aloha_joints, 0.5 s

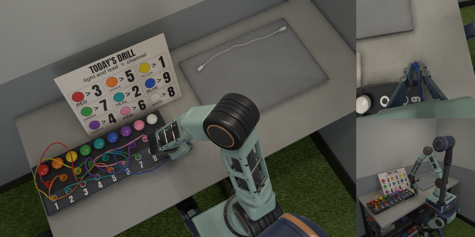R joints -3 28 27 133 -53 45 -23, 353 46 38, 6 -40 -91, -99 -13 -1, 15. Torso joints 282. Base. Camera 88 214 1178, 31 -15 -94, -45 -89 -1
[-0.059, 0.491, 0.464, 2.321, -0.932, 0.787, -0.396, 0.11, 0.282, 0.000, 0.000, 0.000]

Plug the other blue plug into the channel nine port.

[-0.014, 0.428, 0.501, 2.321, -0.863, 0.802, -0.494, 0.00, 0.282, 0.000, 0.000, 0.000]
